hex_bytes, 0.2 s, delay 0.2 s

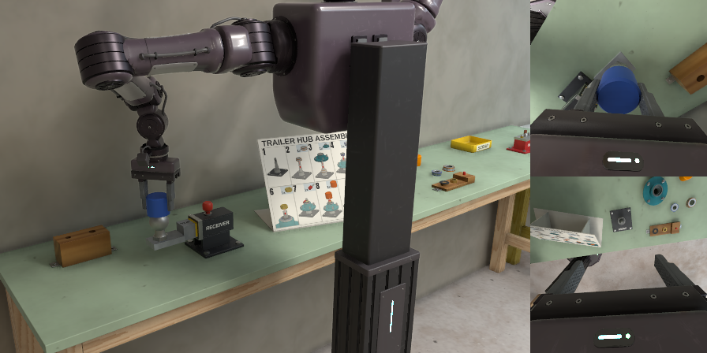R 419 119 1809, 0 100 0, 84 0 55, 110. L -271 499 1296, 0 100 0, -98 0 21, 56. Base. Camera 658, 0 31 95, 100 0 0

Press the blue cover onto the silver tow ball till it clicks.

8008008008008008000007FB7FD8D4800800800944800800800
